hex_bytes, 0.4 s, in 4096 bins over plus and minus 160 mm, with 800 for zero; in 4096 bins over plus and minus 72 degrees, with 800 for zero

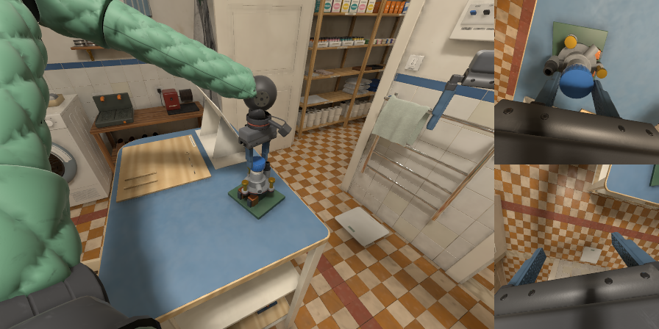R 404 156 313, 0 100 0, -77 0 64, 110. L 31 356 511, 0 100 0, -78 0 -63, 52. Base. Head 26 36. Camera 1371, 0 59 81, 100 0 0

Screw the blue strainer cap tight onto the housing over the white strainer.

8048067FE8008008000008007F7876800800800933800800800800800
